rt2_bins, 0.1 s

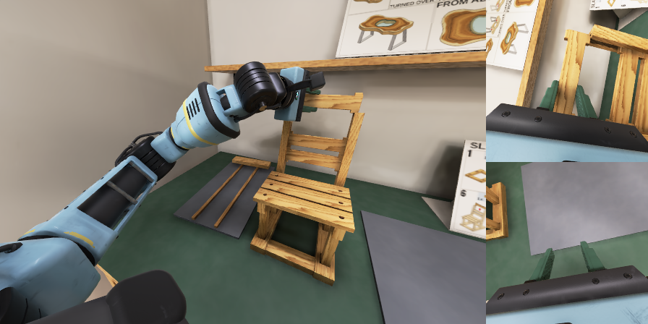R 456 -214 150, 55 16 -82, 27 -96 -1, 52. L 675 243 391, 97 -19 -16, -17 -4 -98, 33. Base. Head 43 26. Camera 202 63 435, 66 61 -44, 68 -73 0

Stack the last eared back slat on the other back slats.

0 128 128 128 128 128 128 135 127 128 126 128 128 128 254 128 128 128 128 128
